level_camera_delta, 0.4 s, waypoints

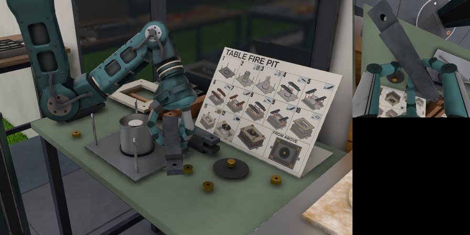R -8 433 779, 0 100 0, -56 0 83, 42, tips 0 -27 151, 29 17 153, -23 13 151. Base. Camera 603, -1 44 90, 100 2 0

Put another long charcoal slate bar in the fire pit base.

R499498500500500500485t501506498i481487491m511503497 B462496630
